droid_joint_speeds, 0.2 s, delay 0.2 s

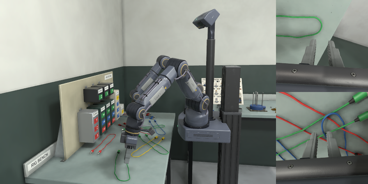R joints -42 61 -28 89 -7 47 115, 486 -49 62, 1 -21 -98, 100 8 -1, 17. L joints 53 34 -4 73 -1 47 -42, 389 656 108, 21 6 -98, -25 97 0, 22. Torso joints 517. Base. Camera 142 1599 574, 19 -97 -16, -98 -19 -2

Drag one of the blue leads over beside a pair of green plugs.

[0.07, 0.13, 0.01, 0.00, 0.01, -0.14, -0.01, 0.84, 0.00, 0.00, 0.00, 0.00, 0.00, 0.00, 0.00, 0.80, 0.000, 0.000, 0.000, 0.00]
